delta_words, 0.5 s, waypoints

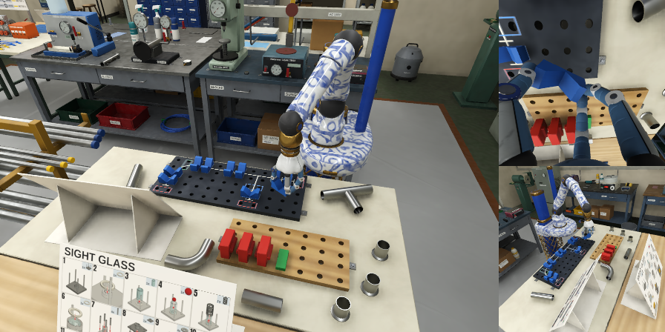R 130 699 792, 4 100 -5, 68 -7 -73, 48, tips 0 -78 146, 7 5 147, -8 5 147. Base. Camera 818, -1 60 80, 100 1 0

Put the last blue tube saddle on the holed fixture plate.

R left 81 down 27 away 115 ccw 30 tipright 1 close 15t500515503i494489494m506490494 B500500500
